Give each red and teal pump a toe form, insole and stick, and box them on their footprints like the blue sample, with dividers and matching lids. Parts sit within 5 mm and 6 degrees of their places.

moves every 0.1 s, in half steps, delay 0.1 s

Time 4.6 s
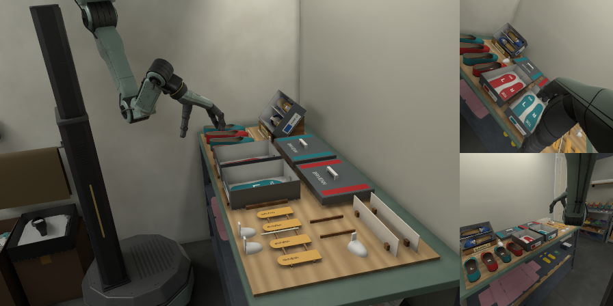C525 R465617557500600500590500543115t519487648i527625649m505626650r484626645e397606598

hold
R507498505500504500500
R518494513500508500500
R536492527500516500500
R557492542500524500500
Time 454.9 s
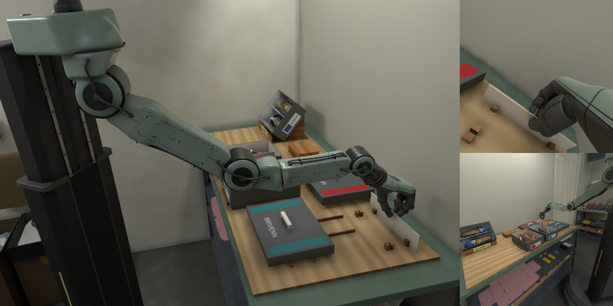C525 R618674493511599502598489518007t519544649i531570650m508569650r487548580e498616473

Rt500504500i500496500m500495500
Rt500502500i500495500
Rt500499500i500495500m500501500
Rt501505498i500499499m500498498
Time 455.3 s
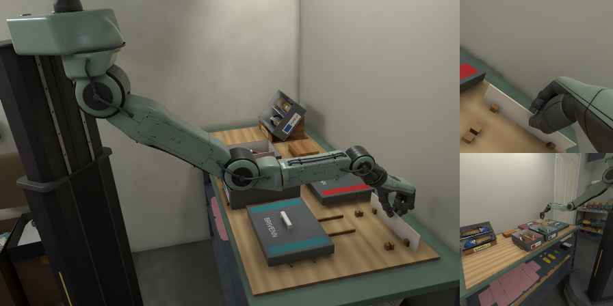C525 R618674493511599502598489518000t519546649i531566650m508565650r487548580e498616473

Rt501511497i499499499m500496498r500501497
Rt501515495i499497498m500494498r500500496
Ri499495498
Ri499494498m499493497r500500497
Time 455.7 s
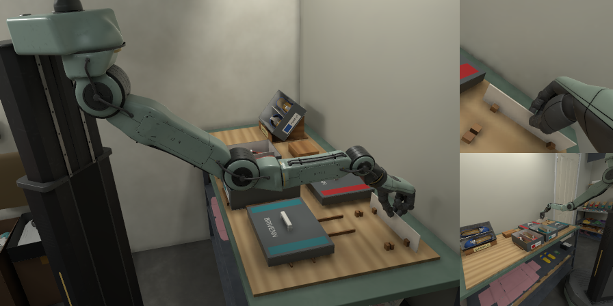C525 R618674493511599502598489518000t520548649i531566650m508565650r487548577e498616473

Rr500500497
Rr500500497
Rr500501497
Rr500501497
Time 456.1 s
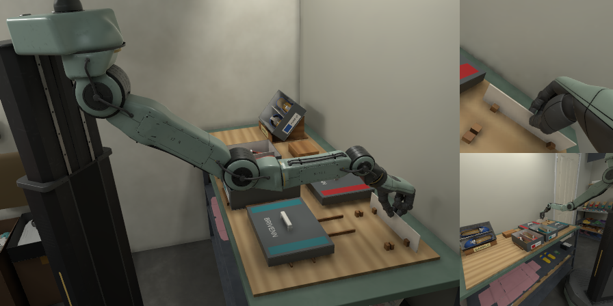C525 R618674493511599502598489518000t519548648i531565650m508565650r487548573e498616473

R500498500
R500486500r500501497
R500476500
R500470500
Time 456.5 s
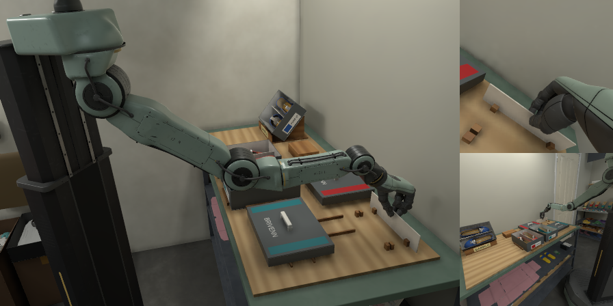C525 R618672493511599502598489518000t519548648i531565650m508565650r487550569e498617473

R498470500500498500500r500502499
R492468503500496500500
R483464511500494500500
R463454524498484500500
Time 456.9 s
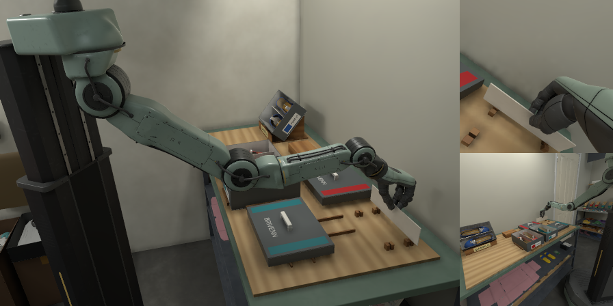C525 R618666493511599502597488519000t519548649i531565650m508565650r487552568e497617473

R443446537498474500500
R427448550498468500500
R414458560498462500500
R408468563498458502500
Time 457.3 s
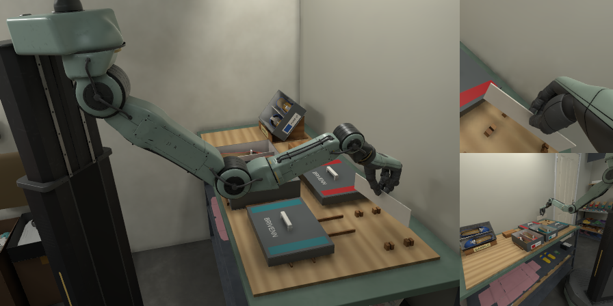C525 R606655501512599503593488536000t519548648i531565650m508565650r487552568e491624474

R406472563498458502500
R406472563500458502500
R406474563500458502500
R406480563498458502500
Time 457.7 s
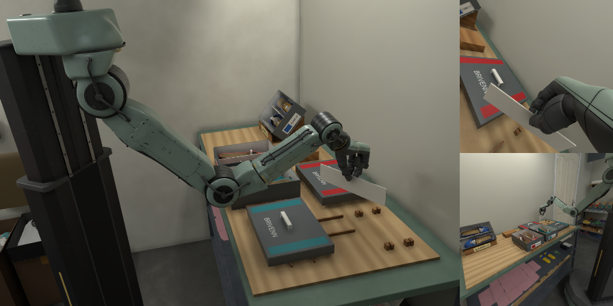C525 R586649515511599505577488562000t519548648i531565650m508565650r487552568e482631476

R406488563498458502500
R407494565498458502500
R405496565500458502500
R405500565500456502500
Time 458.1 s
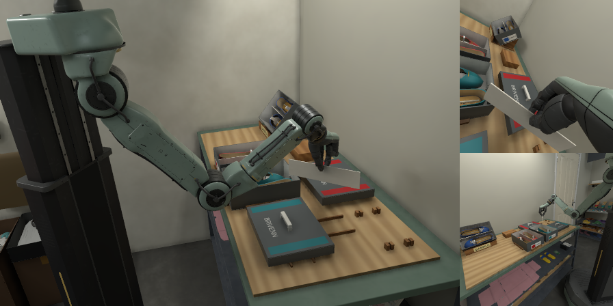C525 R563645530510599507551489585000t519548648i531565650m508565650r487552568e474637480

R405500565500456500500
R405500565498458500500
R405500565498458500500
R405500565500456502500
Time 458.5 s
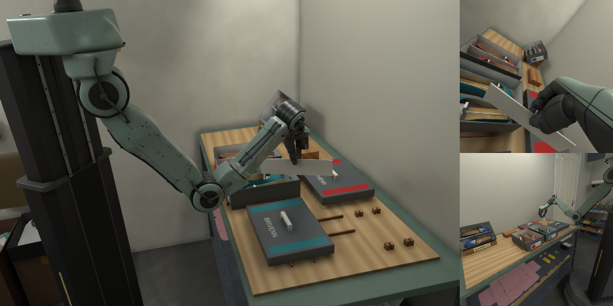C525 R545645543509599508525490596000t519548648i531565650m508565650r487552568e470639484

R406500563500458502500
R414504558500460500500
R423510552500464500500
R443510539500474502500
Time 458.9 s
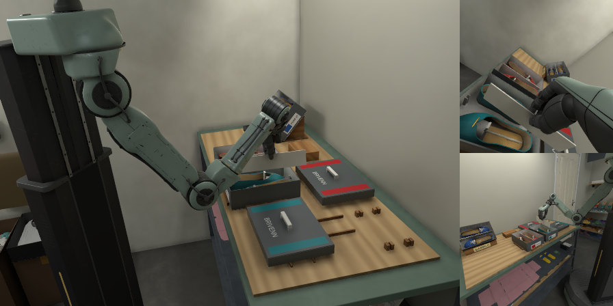C525 R525645556507599510494491599000t519548648i531565650m508565650r487552568e465640489

R465510526500484502500
R484506513
hold
hold
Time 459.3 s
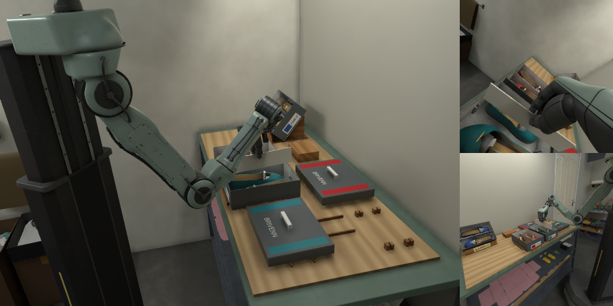C525 R516647563505599510481491598000t519548648i531565650m508565650r487552568e463641491

R499508496504498499500
R499518494506498499500
R497524494
R498526498502500500500
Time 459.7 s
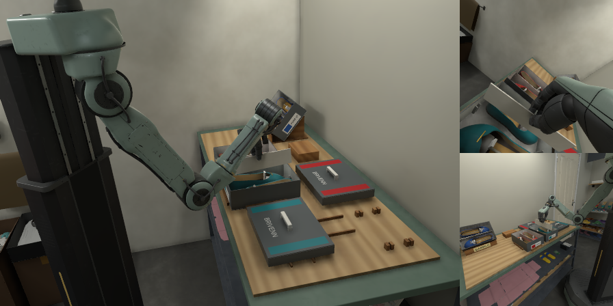C525 R516650562505599513480488597000t519548648i531565650m508565650r487552568e461642489

R496524499500498502500
R496518501501500504500
R500516500499500506500
R504520499499500508500
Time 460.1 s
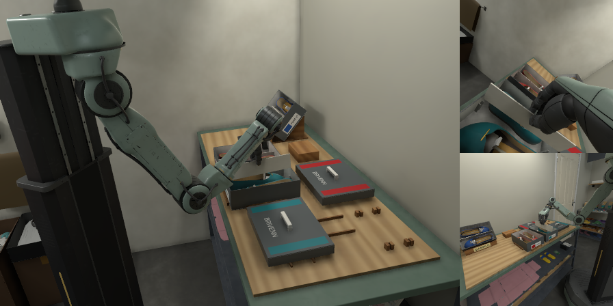C525 R515654562504599514480487597000t519548648i531565650m508565650r487552568e459643488

R506524501499500506500
R504526501499500504500
R502526502
R502530500
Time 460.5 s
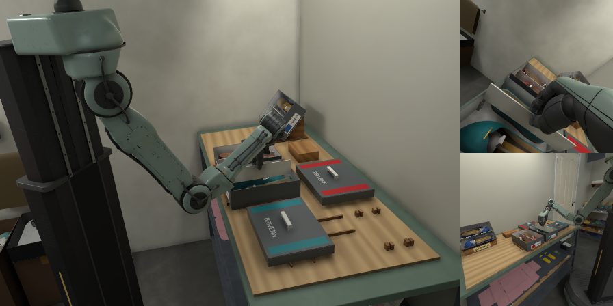C525 R516660562499599513480487597000t519548648i531565650m508565650r487552568e460643488

R500538498
R500544498
R500540500
R500534500
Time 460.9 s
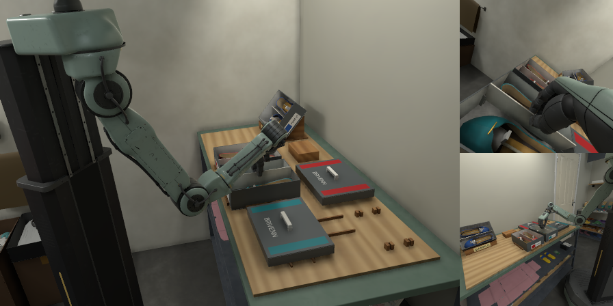C525 R516668562499599513480487597000t519548648i531565650m508565650r487552568e457645487

R500526500
R500518500
Rt501512496m500493496
hold
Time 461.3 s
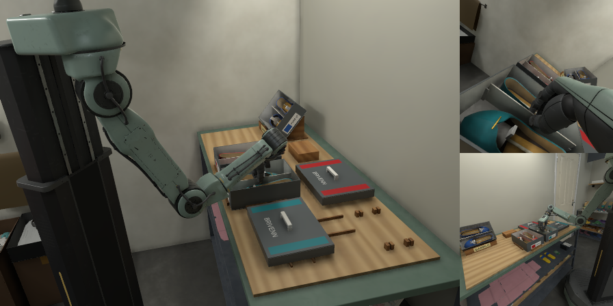C525 R516673562499599513480487597000t519548648i531565650m508565650r487552568e456645486

hold
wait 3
R498500498
hold
hold
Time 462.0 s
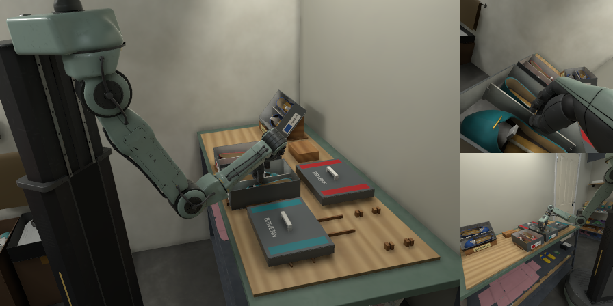C525 R516674562499599513480487597000t519548649i531565650m508565649r487552568e456645486

hold
Rt501506499i499497499m500496499
Rt500499500i500499500m500499500
Ri500501500m500501500
R500500500
Rt500500499i500501500m500501500
Rt500499500i500502500m500501500
Rt500495500i500505500m500505500r500500501
Rt500495500r500498505
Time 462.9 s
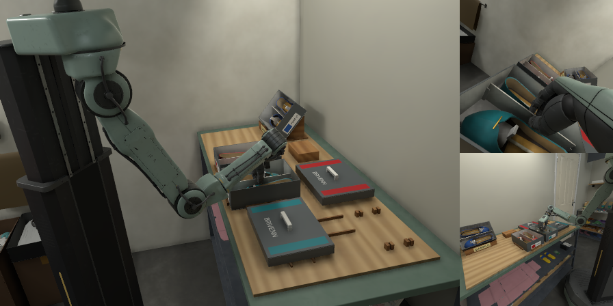C525 R516673562499599513480487597005t519544649i531569650m509568650r487552568e456645486

Rr500499506
Rr500499506
R500490500t500498501r500499506
R500474500t500498501r500498505
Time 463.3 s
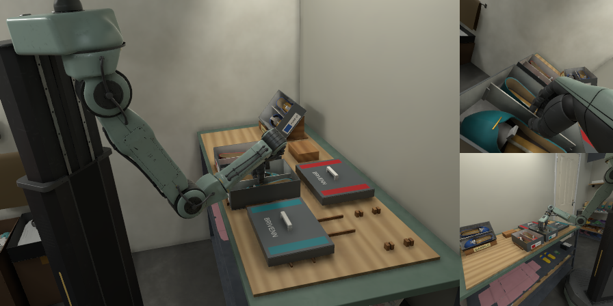C525 R516673562499599513480487597011t519542648i531571650m509571650r487550575e456645486

R500460500t500499500r500498504
R500458500
R500468500t500501500
R500484500
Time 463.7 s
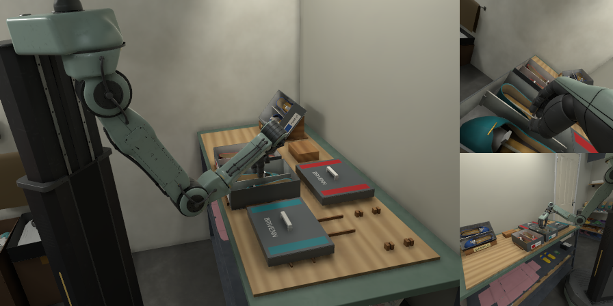C525 R516665562499599513480487597012t519540649i531571650m509571650r487548580e458644487

hold
hold
R502494490500508500500t500499500i500501500m500501500
R506486475500516500500t500495500i500505500m500505500
